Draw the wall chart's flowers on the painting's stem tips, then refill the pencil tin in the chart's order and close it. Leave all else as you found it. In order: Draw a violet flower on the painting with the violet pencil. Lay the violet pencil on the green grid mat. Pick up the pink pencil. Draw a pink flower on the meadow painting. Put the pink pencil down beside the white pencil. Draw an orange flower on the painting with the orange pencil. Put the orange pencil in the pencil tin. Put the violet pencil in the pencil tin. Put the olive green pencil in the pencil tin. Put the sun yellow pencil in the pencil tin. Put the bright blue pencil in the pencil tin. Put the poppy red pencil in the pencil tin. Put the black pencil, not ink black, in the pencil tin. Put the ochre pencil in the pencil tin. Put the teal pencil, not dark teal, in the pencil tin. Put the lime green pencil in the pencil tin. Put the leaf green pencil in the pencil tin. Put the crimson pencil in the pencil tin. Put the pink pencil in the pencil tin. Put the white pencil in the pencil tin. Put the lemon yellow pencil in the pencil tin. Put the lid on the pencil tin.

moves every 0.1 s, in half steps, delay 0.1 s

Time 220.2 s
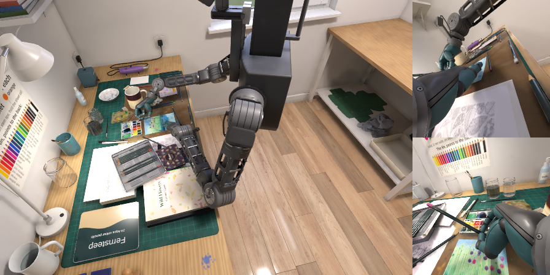C548 R403718482508571430401500488000t518537605i519553608m507545563r490543556e512684542 L446732465485596522555527421021t555396575i524366607m505354609r485365607e505697353

R523518517
R513514508
R506510501
R502508500
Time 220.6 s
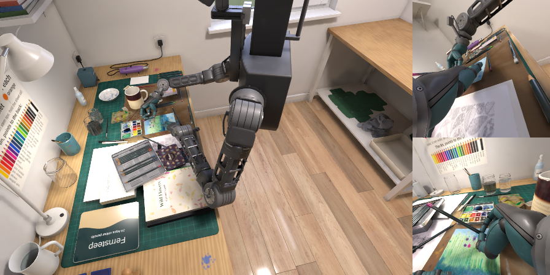C548 R407721486508571430401500488000t518537605i519553608m507545563r490543556e515685544 L446732465485596522555527421021t555396575i524366607m505354609r485365607e505697353

hold
R502504500
hold
hold
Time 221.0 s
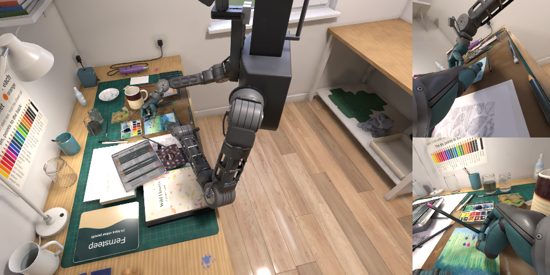C548 R407722486508571430401500488000t518537605i519553608m507545563r490543556e515685543 L446732465485596522555527421021t555396575i524366607m505354609r485365607e505697353

hold
hold
R504502497
R505502495
R505502495
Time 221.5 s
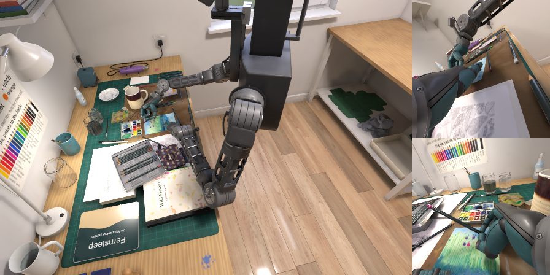C548 R407722485508571430401500488000t518537605i519553608m507545563r490543556e515685543 L446732465485596522555527421021t555396575i524366607m505354609r485365607e505697353

R505502495
R506502499
hold
R502500502
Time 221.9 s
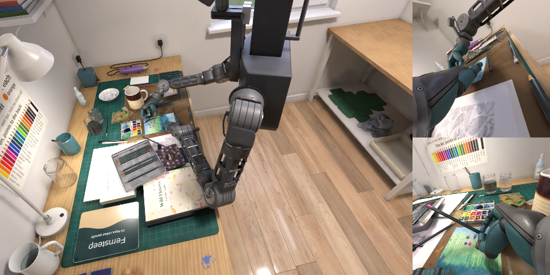C548 R408722485508571430401500488000t518537605i519553608m507545563r490543556e516685544 L446732465485596522555527421021t555396575i524366607m505354609r485365607e505697353

R500502502
R498502500
R499502496
R503502495
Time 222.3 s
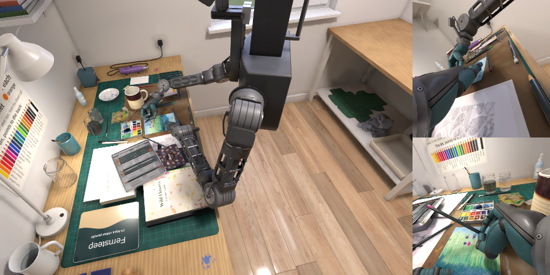C548 R407722485508571430401500488000t518537605i519553608m507545563r490543556e515685543 L446732465485596522555527421021t555396575i524366607m505354609r485365607e505697353

R505502495
R506502499
R506502501
R503502504
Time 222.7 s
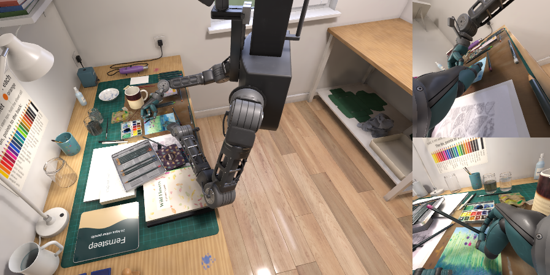C548 R407722485508571430401500488000t518537605i519553608m507545563r490543556e516685544 L446732465485596522555527421021t555396575i524366607m505354609r485365607e505697353

R500502502
R498500500
R499502496
R503502493
